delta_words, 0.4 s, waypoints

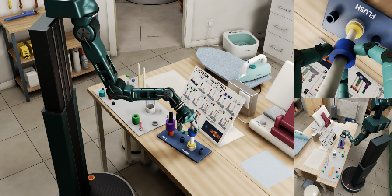R 217 1294 1526, 36 93 6, -60 18 78, 40, tips 0 -29 152, 25 14 151, -24 14 152. Base. Camera 1431, -1 58 81, 100 1 0

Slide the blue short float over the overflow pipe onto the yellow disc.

R left 1 down 48 away 1 tipaway 2 tipright 10 close 15t500504499i495497499m506499499 B500500500
